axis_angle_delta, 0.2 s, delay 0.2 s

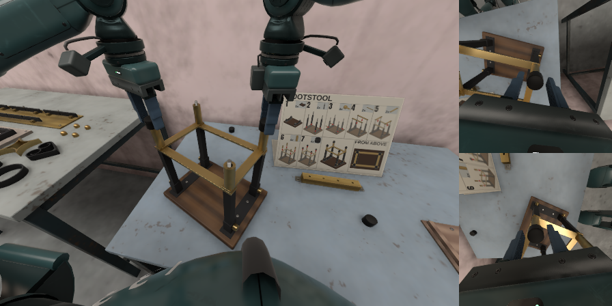R 430 -31 306, 0 0 -100, -99 -13 0, 46. L 404 237 306, 0 0 -100, 46 89 0, 46. Base. Head 8 42. Camera 112 11 490, 74 10 -67, 14 -99 0

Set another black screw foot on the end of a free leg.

right position: 0.0 -0.5 2.3; rotation: -0.01 0.01 1.00 1.2; gripper: 5.1
left position: 0.4 0.5 2.4; rotation: -0.07 -0.94 0.34 1.3; gripper: 5.1
base: 0.0 0.0 0.0
